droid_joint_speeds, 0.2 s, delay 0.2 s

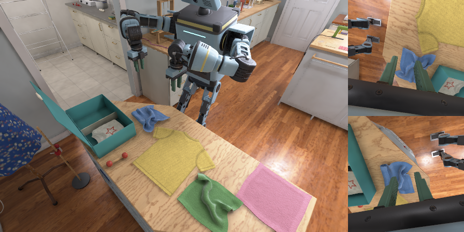R joints 115 34 -95 99 102 -91 -26, 458 -149 278, 0 0 -100, -100 0 0, 34. L joints 103 34 -79 99 94 -102 -25, 461 154 279, 0 0 -100, 100 0 0, 34. Torso joints 504. Base. Camera 1049 652 818, -54 -47 -70, -66 75 0

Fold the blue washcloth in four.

[0.00, 0.00, 0.00, 0.01, 0.00, 0.00, 0.01, 0.69, 0.00, 0.01, 0.00, 0.01, 0.00, 0.00, 0.00, 0.69, 0.000, -0.004, 0.030, -0.05]
